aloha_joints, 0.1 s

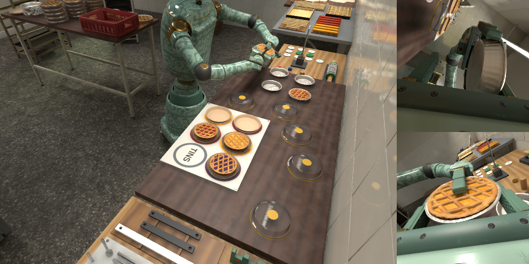R joints 77 37 -71 90 -41 49 -79, 547 1 164, -1 100 -6, 96 0 -27, 106. L joints 82 39 -85 91 -17 44 -8, 540 0 139, 1 -100 0, 27 0 96, 85. Torso joints 245. Base. Camera 845 -1463 790, -34 67 -66, 89 45 0
[1.428, 0.679, -1.486, 1.583, -0.301, 0.768, -0.141, 0.77, 1.347, 0.643, -1.240, 1.566, -0.712, 0.858, -1.379, 0.97, 0.245, 0.000, 0.000, 0.000]

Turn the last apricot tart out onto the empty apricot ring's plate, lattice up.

[1.491, 0.700, -1.574, 1.624, -0.201, 0.748, 0.115, 0.77, 1.387, 0.643, -1.301, 1.550, -0.634, 0.865, -1.127, 0.96, 0.246, 0.000, 0.000, 0.000]
